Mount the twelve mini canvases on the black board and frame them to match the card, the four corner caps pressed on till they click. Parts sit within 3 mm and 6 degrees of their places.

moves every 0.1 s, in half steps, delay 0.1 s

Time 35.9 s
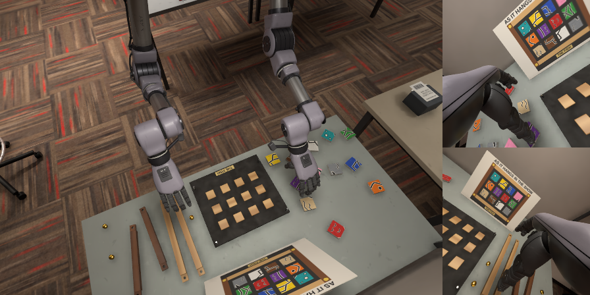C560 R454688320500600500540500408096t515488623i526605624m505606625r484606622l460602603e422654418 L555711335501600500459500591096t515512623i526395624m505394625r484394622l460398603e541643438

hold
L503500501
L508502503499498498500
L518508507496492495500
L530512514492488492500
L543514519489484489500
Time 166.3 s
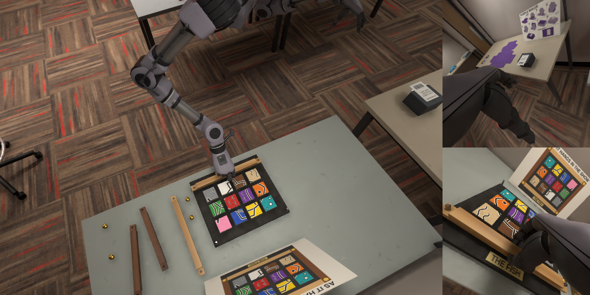C560 R493746359500600500540500408019t515529624i522563625m505563625r488542556l472540551e427648411 L629679505500600500402500521096t515512623i526395624m505394625r484394622l460398603e542670541

R500508500t501505499i500497499m500498499
R500504500t500499500i500501500m500501500r500499500
R500502500r500499500
Rt500499500i500501500m500501500
Ri500501500m500501500
Rt500499500i500502500m500502500
Ri500501500
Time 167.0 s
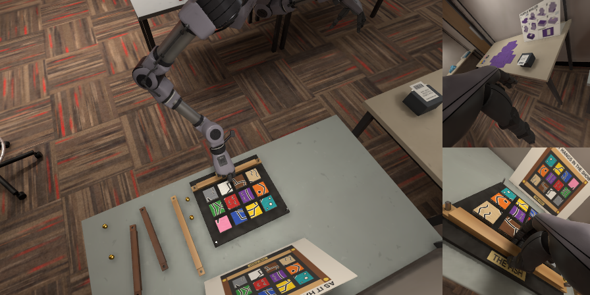C560 R493748359500600500540500408024t515527625i522566626m505565624r488542556l472540551e428649411 L629679505500600500402500521096t515512623i526395624m505394625r484394622l460398603e542670541

R500498500m500503500
R500490500
R500468500
R500440500i500501500m500500501r500499504l500499503
R499422498r500499505l500499504
R500418500r500498506l500499505
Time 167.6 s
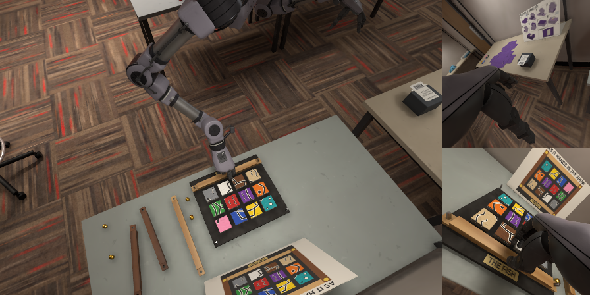C560 R493738359500600500540500408026t515526624i522566626m505567625r488541558l473539553e424645410 L629679505500600500402500521096t515512623i526395624m505394625r484394622l460398603e542670541

R500436500r500499506l500499505
R500464500r500500505
R500484500
Rl500500501
Rr500500501
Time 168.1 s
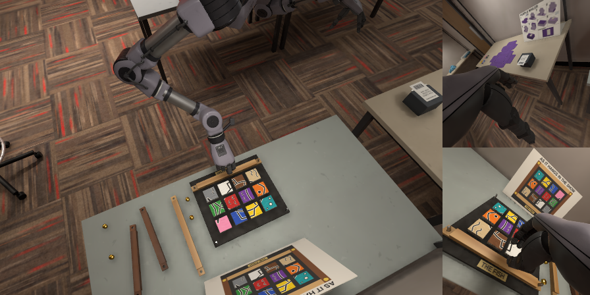C560 R493726359500600500540500408026t515526624i522567626m505567626r489540565l473538559e418636406 L629679505500600500402500521096t515512623i526395624m505394625r484394622l460398603e542670541

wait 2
B498496497
B493485490
B487470481
B482458474
B479453470
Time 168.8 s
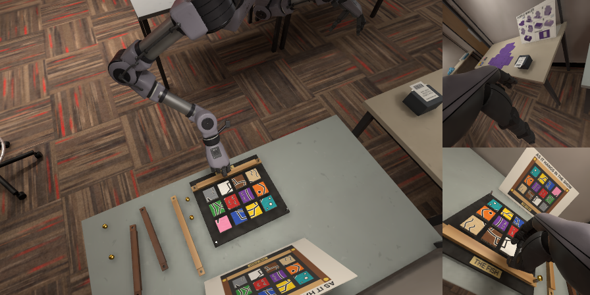C560 R482726353500600500536500407026t515526624i522567626m505567626r489540566l473538559e406636402 L624679493500600500403500525096t515512623i526395624m505394625r484394622l460398603e537670530

B480454471
B483461475
R503500501 B488473482
B495487491
hold
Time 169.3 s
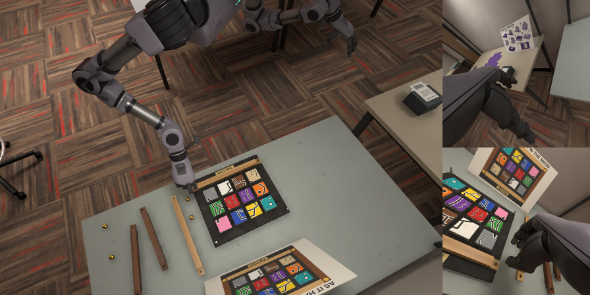C560 R455726340500600500528500404026t515526624i522567626m505567626r489540566l473538559e387636396 L609679467500600500406500533096t515512623i526395624m505394625r484394622l460398603e528671514

hold
hold
hold
hold
hold
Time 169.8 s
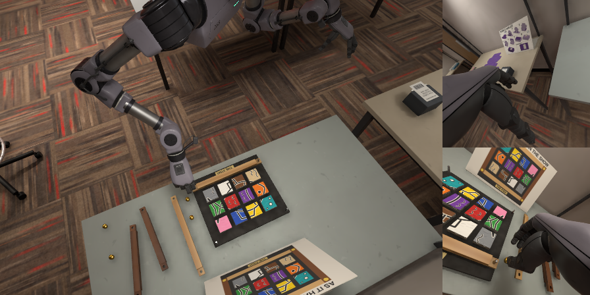C560 R456726340500600500528500404026t515526624i522567626m505567626r489540566l473538559e387636397 L610679467500600500406500534096t515512623i526395624m505394625r484394622l460398603e528670514

hold
hold
R500508500e500508500 L500508500e500508500
R500522500e500522500 L500522500e500522500
R500536500e500536500 L500536500e500536500
R500538500e499538498 L500538500e502540499
